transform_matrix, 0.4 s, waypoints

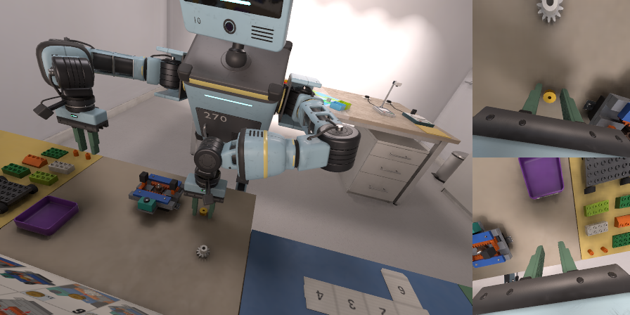R 454 -333 139, 1 0 -100, 0 -100 0, 28. L 464 23 17, -1 0 -100, 9 -100 0, 36. Base. Camera 923 126 514, -85 -7 -52, -18 97 17
right matrix: 1.000 -0.001 0.007 0.454 -0.001 -1.000 0.000 -0.333 0.007 0.000 -1.000 0.139; gripper: 0.028
left matrix: 0.996 0.092 -0.006 0.464 0.092 -0.996 -0.005 0.023 -0.007 0.004 -1.000 0.017; gripper: 0.036
base: 0.000 0.000 0.000

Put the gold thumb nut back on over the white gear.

right matrix: 1.000 0.000 0.001 0.454 0.000 -1.000 0.000 -0.332 0.001 0.000 -1.000 0.139
left matrix: 0.997 0.082 -0.006 0.452 0.082 -0.997 -0.005 0.023 -0.006 0.004 -1.000 0.014
